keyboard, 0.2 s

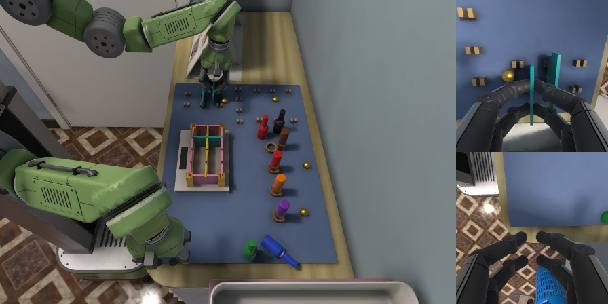R -110 572 139, 0 100 0, 100 0 1, 11, tips 18 -14 147, 18 13 146, -18 14 146, -18 -14 146. L -31 628 674, -10 99 0, -99 -10 1, 0, tips 18 6 145, 18 -7 146, -18 -7 146, -18 7 146. Base. Camera 1570, 2 83 55, 100 -2 0

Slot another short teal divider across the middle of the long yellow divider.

L> r33 s10 e4 l1
